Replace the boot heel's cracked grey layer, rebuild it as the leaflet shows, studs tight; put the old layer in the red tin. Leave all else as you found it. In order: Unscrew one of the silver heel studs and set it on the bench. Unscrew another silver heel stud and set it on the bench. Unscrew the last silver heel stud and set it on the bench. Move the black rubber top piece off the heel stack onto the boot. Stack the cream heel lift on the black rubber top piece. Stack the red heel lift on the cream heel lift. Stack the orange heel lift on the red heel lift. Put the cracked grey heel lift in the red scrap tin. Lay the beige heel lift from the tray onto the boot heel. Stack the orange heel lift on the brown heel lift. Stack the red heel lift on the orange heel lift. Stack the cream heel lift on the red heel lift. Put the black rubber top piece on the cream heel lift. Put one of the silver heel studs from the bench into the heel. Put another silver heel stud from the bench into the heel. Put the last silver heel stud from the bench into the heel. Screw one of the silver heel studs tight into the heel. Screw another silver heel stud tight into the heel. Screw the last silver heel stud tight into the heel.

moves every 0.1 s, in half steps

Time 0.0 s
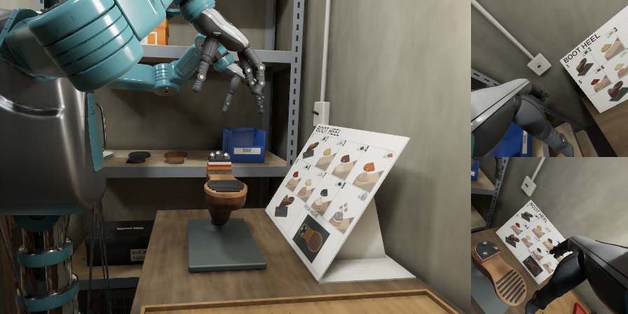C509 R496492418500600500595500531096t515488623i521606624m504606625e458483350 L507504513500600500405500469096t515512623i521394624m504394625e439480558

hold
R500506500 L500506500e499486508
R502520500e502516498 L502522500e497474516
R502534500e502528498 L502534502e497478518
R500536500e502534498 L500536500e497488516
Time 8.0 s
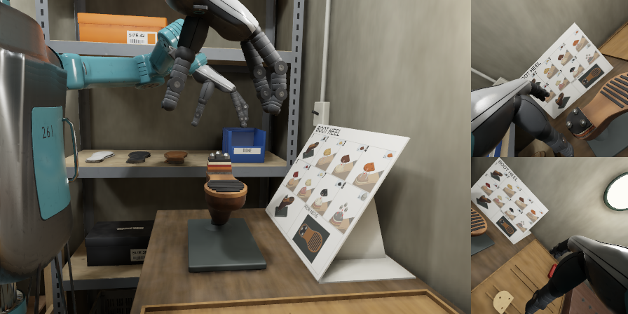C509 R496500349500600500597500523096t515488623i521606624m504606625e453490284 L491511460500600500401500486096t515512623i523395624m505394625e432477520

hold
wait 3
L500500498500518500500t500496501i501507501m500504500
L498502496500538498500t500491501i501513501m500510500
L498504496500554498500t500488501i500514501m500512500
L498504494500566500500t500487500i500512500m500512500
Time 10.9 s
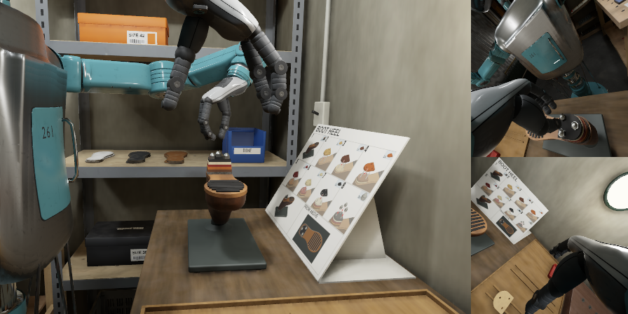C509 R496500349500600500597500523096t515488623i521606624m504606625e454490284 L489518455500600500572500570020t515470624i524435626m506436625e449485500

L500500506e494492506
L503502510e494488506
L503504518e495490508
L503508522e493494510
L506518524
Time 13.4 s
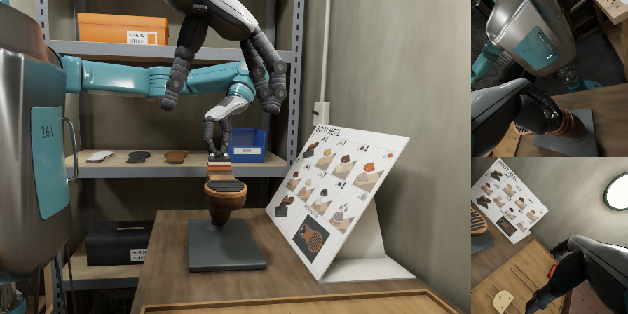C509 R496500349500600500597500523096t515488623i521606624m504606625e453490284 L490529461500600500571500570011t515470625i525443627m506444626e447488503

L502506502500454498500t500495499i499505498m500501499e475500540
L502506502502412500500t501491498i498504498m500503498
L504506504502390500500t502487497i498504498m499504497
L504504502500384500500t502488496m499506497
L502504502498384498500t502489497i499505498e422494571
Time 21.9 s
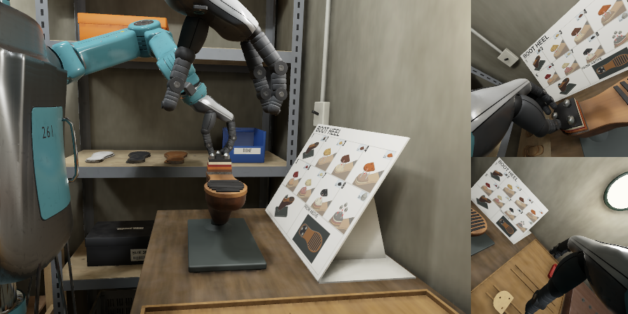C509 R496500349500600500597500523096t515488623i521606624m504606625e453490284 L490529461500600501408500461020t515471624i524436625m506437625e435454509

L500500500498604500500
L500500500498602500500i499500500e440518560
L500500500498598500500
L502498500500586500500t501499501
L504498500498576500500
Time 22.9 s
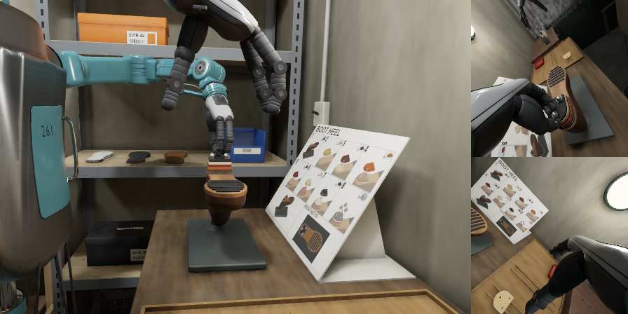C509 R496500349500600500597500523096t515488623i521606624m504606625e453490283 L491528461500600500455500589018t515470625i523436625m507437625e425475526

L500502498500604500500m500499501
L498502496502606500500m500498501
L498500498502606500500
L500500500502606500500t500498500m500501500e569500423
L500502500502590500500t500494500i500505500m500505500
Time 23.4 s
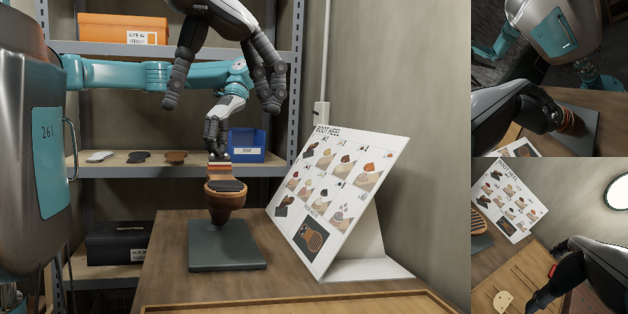C509 R496500349500600500597500523096t515488623i521606624m504606625e453490284 L490528461500600499546501589018t515470625i523436625m506437625e442482511

L500506500502562500500t500494500
L498508502504534500500t500496500i500505500m500504500
L498506500504514500500t499500499i500505500m500505500
Li500505500m500502500
Lt500499499i500506500m500499500
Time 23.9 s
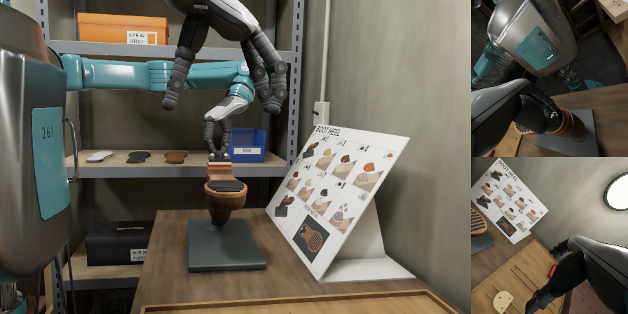C509 R496500349500600500597500523096t515488623i521606624m504606625e454490284 L490529461500600498571501570010t515469625i524444626m506444625e447482504

Lt500495499i500501500m500501500
L502504502504472500500t501491498i500502499m500502499
L502504502504426500500t501487497i499503498m500504499e460496557
L502504502504396498500t501487497i499505498m499505498
L502504502502386500500e423486581
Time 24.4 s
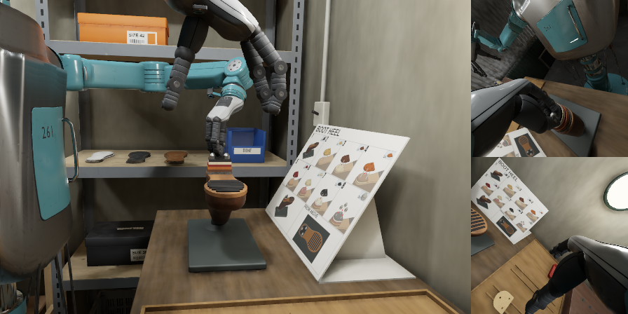C509 R496500349500600500597500523096t515488623i521606624m504606625e453490284 L490529461500600500525500597007t514466625i524445625m506443625e439482514

L502504502500386500500
L502504500500388500500
L502504500500396498500e442464540
L502504502500408498500
L502504502500418498500
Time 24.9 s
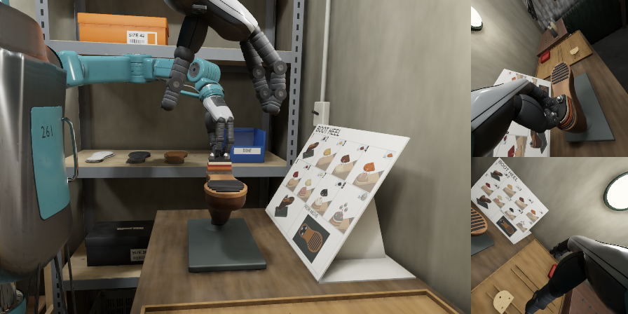C509 R496500349500600500597500523096t515488623i521606624m504606625e453490284 L490529461500600501438499578007t514466625i524445625m506444625e423474526

L502504502500420500500e484462503
L500504502500420500500e498482500
L500504502500418498500
L500504502500410498500t503489497i498505498
L502504502500402498500
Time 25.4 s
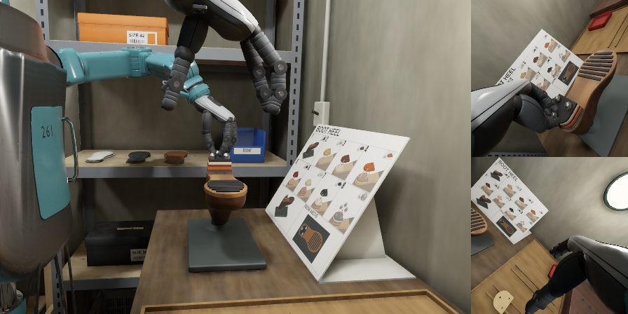C509 R496500349500600500597500523096t515488623i521606624m504606625e453490284 L490529461499600500401499513007t514466625i524444626m506444625e424470525

L502504502500394498500
L500504502502388498500e572484433
L500504502502386498500
L500504504502386500500e571492419
L500504502502386500500e560476410
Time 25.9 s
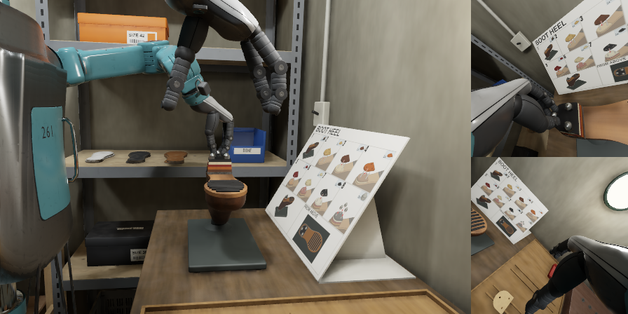C509 R496500349500600500597500523096t515488623i521606624m504606625e454490284 L490529461499600499429499430007t515466625i524444626m506444625e441467509

L500504502504386500500e550450399
L498504502504386500500e536448403
L498504502504386498500t503490497e528466412
L498500502504422498500t501495499i499503499m500502499
L500496502502482498500t500501500i500501500m500499500e501486484
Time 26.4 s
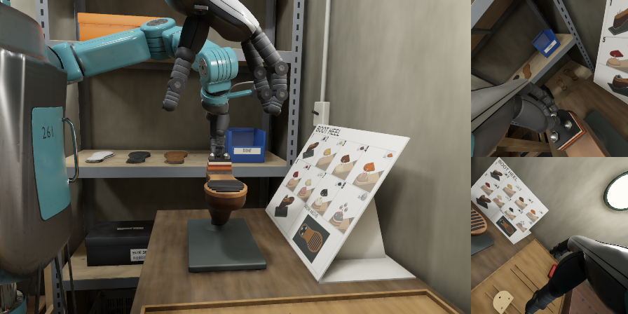C509 R496500349500600500597500523096t515488623i521606624m504606625e454490284 L490529461500600500515500401008t515466625i524443626m506443625e450458488

L500496504502540498500i500499500
L500496504502580498500t499502500m500498500
L500498502500600500500t499502500i500498500m500498500
L502498502500606500500t499503500i500497500m500496500e458480563
L502498502500606498500t500504499i500493499m500495500
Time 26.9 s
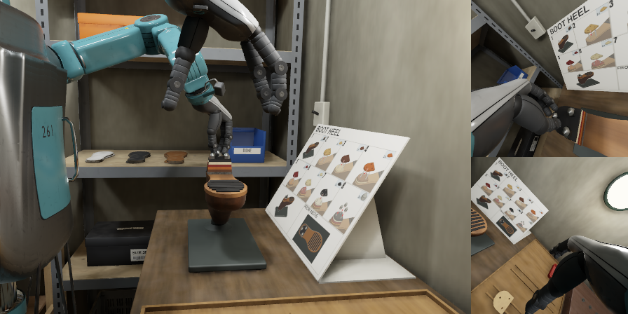C509 R496500349500600500597500523096t515488623i521606624m504606625e453490284 L491528461500600500441500419016t514471625i524440626m506440625e443454498

L500500500500604498500t500501499i500495499e445496576
L500500500500604500500
L500500500500604500500m501499500e435514578
L500500500498604500500
L500500500498602500500
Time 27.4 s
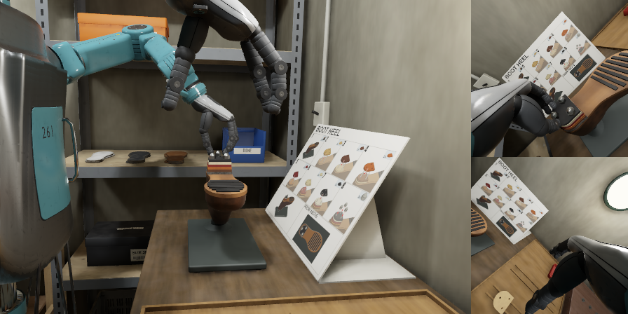C509 R496500349500600500597500523096t515488623i521606624m504606625e453490284 L490528461500600500400500502020t515471624i524436625m507436625e428456517

L502500502500594500500e456512539
L502500502500582500500t501499500
L504498500498572500500
L502500500498570500500e497550520
L502500500500572500500e505576522
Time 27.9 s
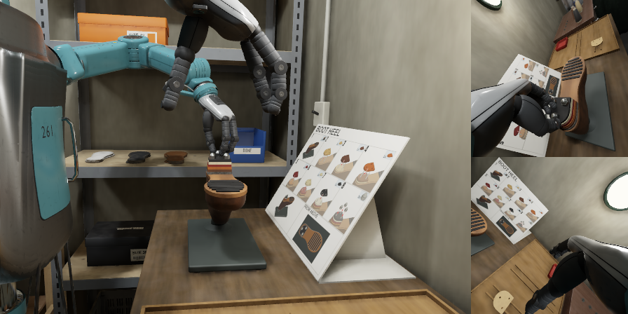C509 R496500349500600500597500523096t515488623i521606624m504606625e453490284 L490528461500600500426500568019t515470624i524436625m507436625e422462525

L500502502500572500500e515586511
L500500502500582500500e526580498
L500500500500594500500
L500502498500604500500m500499500
L500502498500606500500
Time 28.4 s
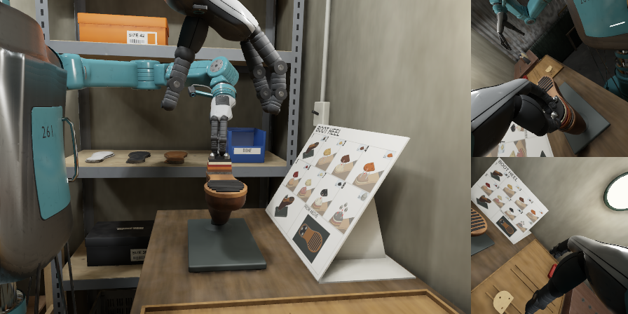C509 R496500349500600500597500523096t515488623i521606624m504606625e453490284 L490528461500600500500500600019t515470624i524436625m507436625e431480522

L500500498502606500500e572508431
L500500500502606500500i500499500m500501500
L500502500502590500500t500496500i500504500m500505500
L500508500502562500500
L500508500504536500500t500496500m500505500
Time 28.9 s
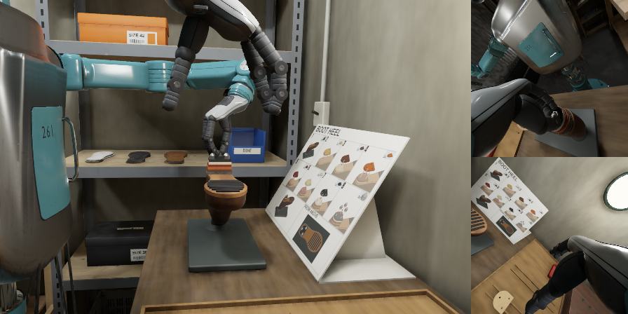C509 R496500349500600500597500523096t515488623i521606624m504606625e453490284 L490529461500600498569502573013t516468624i524439625m507441625e446482505

Lt500501500i500504500m500505500
L500504500i500504500m500505500
Li500504500m500499500
Li499504500
L502502502502470500500i500504500m500498500e483492523
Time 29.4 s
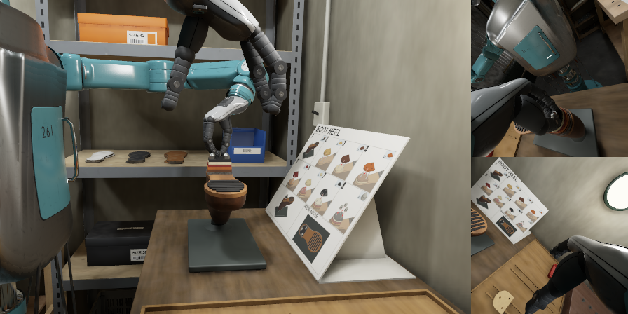C509 R496500349500600500597500523096t515488623i521606624m504606625e453490284 L490529461500600500570500572011t516469624i524443625m507443625e447482504

L502502502502426500500t500498500i499500500m500501500
L502504500502396498500t500494499i499502499m499503499
L502504500500386498500t500491497i499503498m499505498e427492581
L504502502500386500500t501490497i499504498m499506498
L502502502498388500500
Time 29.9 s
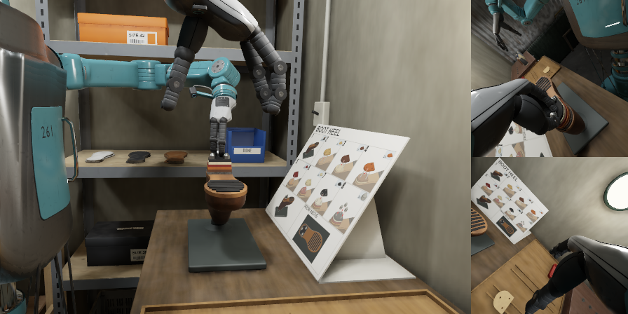C509 R496500349500600500597500523096t515488623i521606624m504606625e453490284 L490529461499600501484499599008t516467624i524444625m506443625e432480521

L502502502498396498500e439460542
L504502502500408498500t500492498
L502502502500416500500
L500502502498418500500
L500504502498420500500e496484500
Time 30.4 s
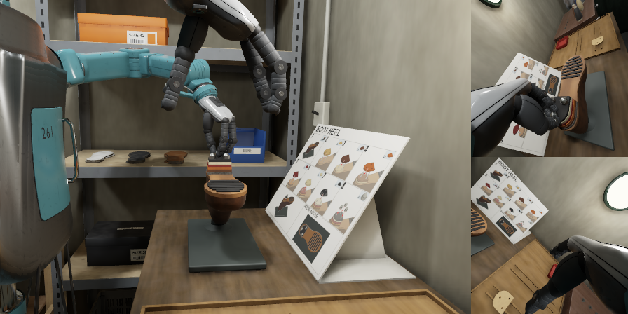C509 R496500349500600500597500523096t515488623i521606624m504606625e454490284 L490529461500600501421499562008t516467624i524444625m506444625e422470527

L500504502500422500500
L500502502500414500500
L500502502500402498500
L500502504500394498500
L500502504500390500500
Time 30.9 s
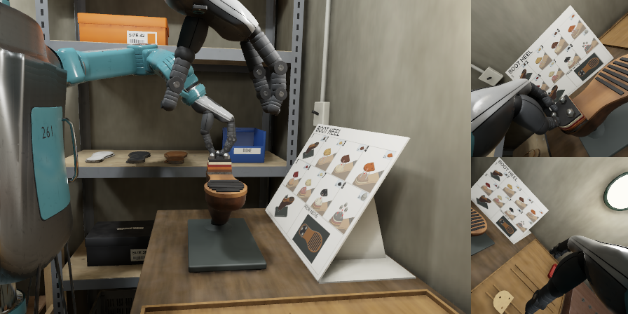C509 R496500349500600500597500523096t515488623i521606624m504606625e454490284 L490529461500600499401500484008t515467624i524444625m506444625e430468521

L500502502502388502500e575488423
L500502502502386500500
L498504502502386500500e560478410
L498504502500388502500e546450403
L498504502500386502500e534444402
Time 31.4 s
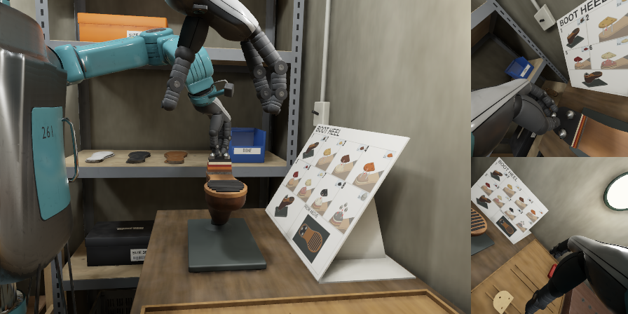C509 R496500349500600500597500523096t515488623i521606624m504606625e454490284 L490529461500600499473499404008t515467624i524444625m506444625e446462499

L498502502502386500500i499503499e528464410
L498500500502426500500t500496499i500502500m500502499
L498496500500486500500t499500500i500499500m500499500
L498494502500542500500t500501500
L500496502500580500500t500501500i500498500m500498500e474474536
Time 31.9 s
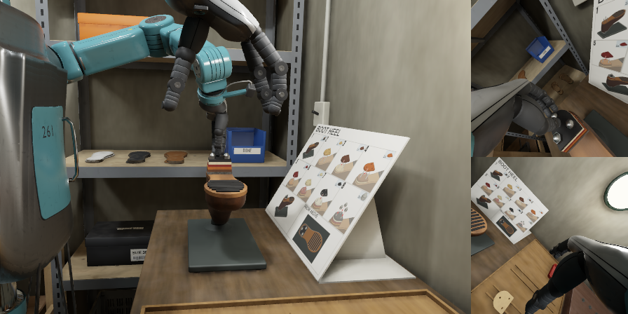C509 R496500349500600500597500523096t515488623i521606624m504606625e453490284 L490528462500600500495500400011t515470624i524443625m506443625e449456489

L500498500500600500500t500502500i500498500m500498500
L500498500500608500500t499502500i500496500m500496500
L502498500498608500500t499502499i500497500e451488573
L500500498498606500500t500501500i500497500m500496500
L500500498500606500500t500499500i500497500m500497500
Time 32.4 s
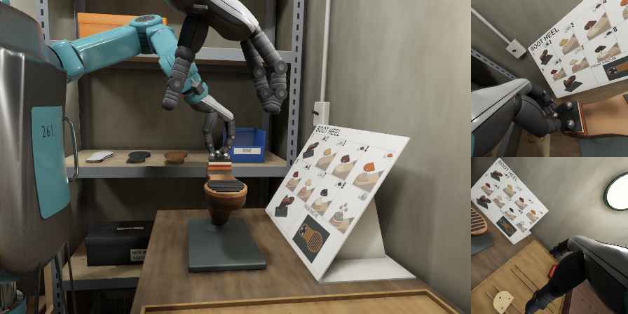C509 R496500349500600500597500523096t515488623i521606624m504606625e453490284 L490528462500600500421500439018t515472624i524439625m506439625e438452505

L500500498500606500500m500497500e435516580
L500500500498606500500
L500498500498604500500i500499500e442518558
L500498500498596500500
L502498498498582498500
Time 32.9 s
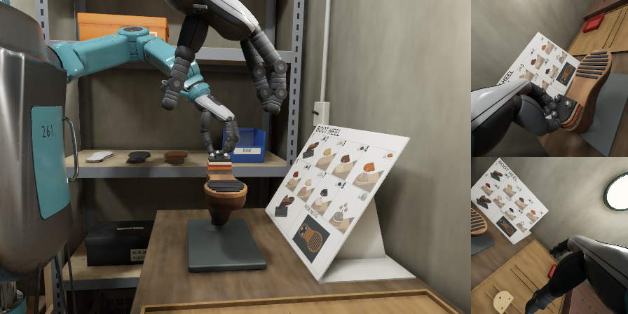C509 R496499349500600500597500523096t515488623i521606624m504606625e453490284 L490528461499600501406499535019t515471624i524437625m506436625e423456521

L502500500498572498500
L504498500498570500500e495546520
L502498498500572500500e507574520
Re502502502 L500500500500574500500e515586513
L500500502500582500500e530580496
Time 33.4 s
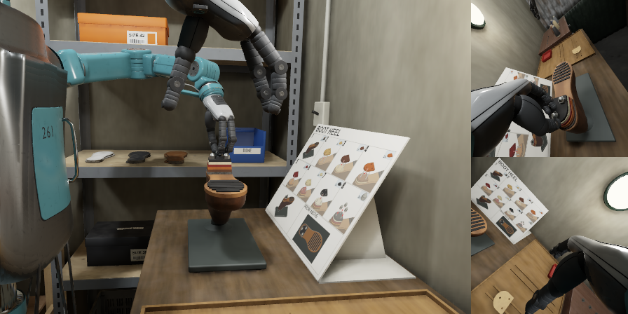C509 R496499349500600500597500523096t515488623i521606624m504606625e454490284 L491528461500600501447499585019t515471624i524436625m506436625e423471526

L500502500500594500500
L500502498500604500500
L498502498500606500500m501500500
L500500498500606500500e570510433
L500500500502606500500i500499500
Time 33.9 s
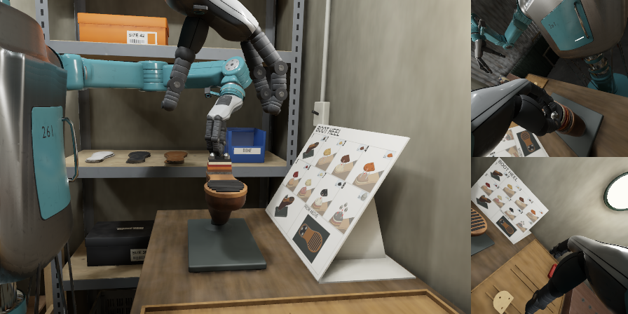C509 R496500349500600500597500523096t515488623i521606624m504606625e454490284 L490528461500600499537501593019t515471624i524436625m507436625e438481515

L500502500502590500500t500495500i500503500m500504500
L500506500502562500500
L500508500504534500500m500504500
L500506500504514500500t500501500i500503501m500504501
Li500503501m500504501
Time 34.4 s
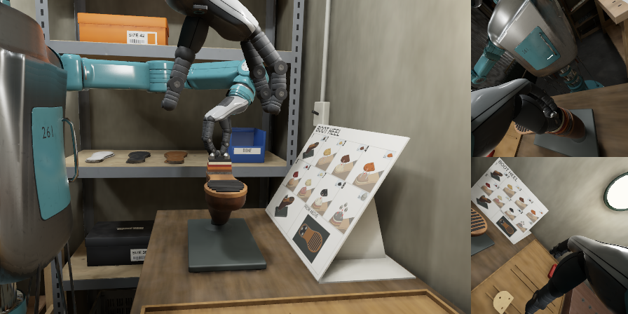C509 R496500349500600500597500523096t515488623i521606624m504606625e454490284 L490529461499600499571501570013t515469625i524440626m507442625e447482504

Li500504500m500505500
Li500506500m500501500
L502502502502470498500i500506500e484492525
L502504502502426498500i500506500
L502504502502396500500t501495499i499502499m499503499e437494578
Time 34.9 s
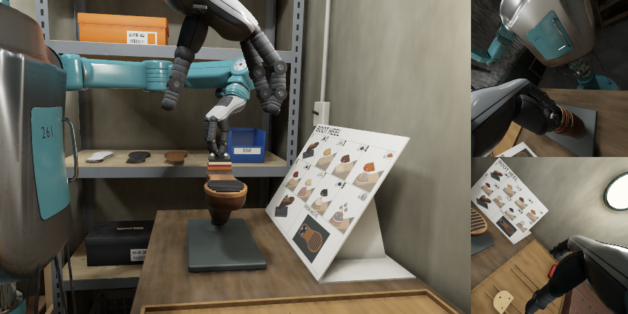C509 R496500349500600500597500523096t515488623i521606624m504606625e454490284 L490529461500600500544500590010t515470625i525446626m507443626e443481509

L504504502500386500500t501491498i498503498m499505498
L504504502500386500500t501488497i498503498m499508497
L504504504500388498500i499505498e430474557
L504504504500396498500e440456540
L502504504498406498500i499505498m500506497
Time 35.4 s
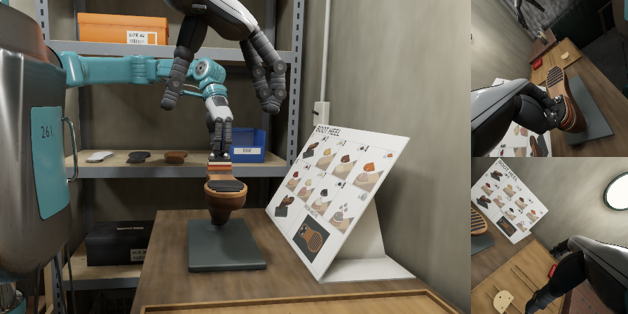C509 R496499349500600500597500523096t515488623i521606624m504606625e454490284 L490529461500600501457499590007t515467624i524445626m506444626e425475525

L502504504498414500500
L500504504498420500500e484458501
L500504504500422500500e498482498
L500504504500420500500
L500504504500412498500
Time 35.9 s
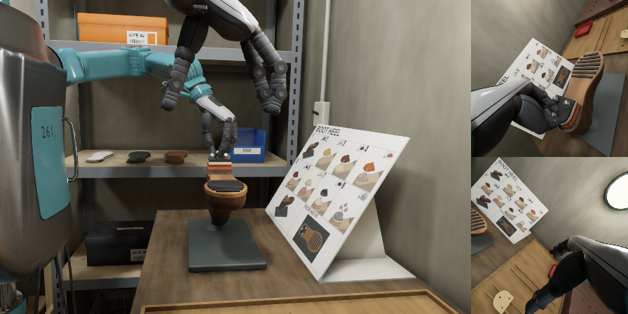C509 R496500349500600500597500523096t515488623i521606624m504606625e454490284 L490529461499600500405500530008t515467624i524445625m507444625e422469526

L500504504500402498500
L500504504500394500500
L500504504500388500500e572486433
L500504504502386500500
L498502502502386500500e571494417
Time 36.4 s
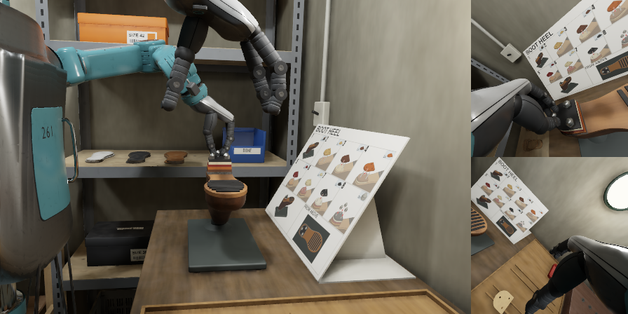C509 R496500349500600500597500523096t515488623i521606624m504606625e454491284 L491529461500600499416499446008t515468624i524446625m507444625e437466513

L498504502502386500500e562484410
L498504502502386500500e548462407
L496504502502386500500e536450403
L498502500502386500500t500490497i499504498e532476414
L498500500502424500500t500495499i499502499m500503499
